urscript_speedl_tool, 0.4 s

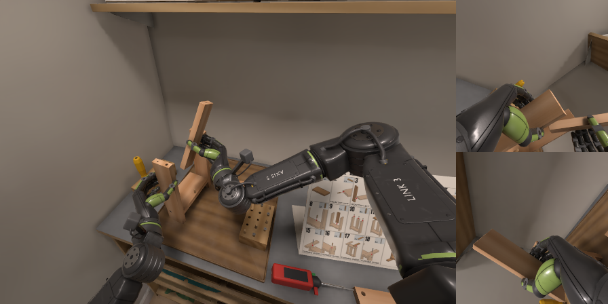R -95 317 466, -83 -28 48, 41 29 87, 43, tips 14 16 124, 20 74 125, 4 75 125, -12 75 122, -28 87 110. L -189 403 384, 42 0 91, 91 0 -42, 53, tips 15 -13 124, 21 -80 125, 4 -81 125, -12 -82 122, -27 -76 109. Base. Head -13 38. Camera 629, 0 61 79, 100 0 0

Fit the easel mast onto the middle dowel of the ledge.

speedl(in_tool([-0.184, 0.033, -0.011, 0.07, -0.41, -0.51]), a=5) # right
rq_move(179) # right
set_thumb([0.000, 0.000, 0.000]) # right
set_index([0.000, 0.000, 0.000]) # right
set_middle([0.000, 0.000, 0.000]) # right
set_ring([0.000, 0.000, 0.000]) # right
set_little([0.000, 0.000, 0.000]) # right
speedl(in_tool([0.000, 0.000, 0.000, 0.00, 0.00, 0.00]), a=5) # left
rq_move(152) # left
set_thumb([0.000, 0.000, 0.000]) # left
set_index([0.000, 0.000, 0.000]) # left
set_middle([0.000, 0.000, 0.000]) # left
set_ring([0.000, 0.000, 0.000]) # left
set_little([0.000, 0.000, 0.000]) # left
set_base([0.000, 0.000, 0.000])
set_head([0.00, 0.00])
